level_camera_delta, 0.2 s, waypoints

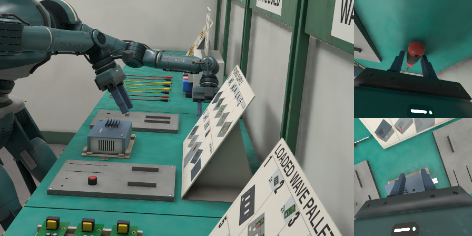R -128 369 1401, 49 87 -8, -16 0 -99, 42. L 134 483 1699, -1 87 -49, 100 0 -2, 44. Base. Camera 508, 1 27 96, 100 -5 0

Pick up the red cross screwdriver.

R500500500 L500504500500500500500 B500500500
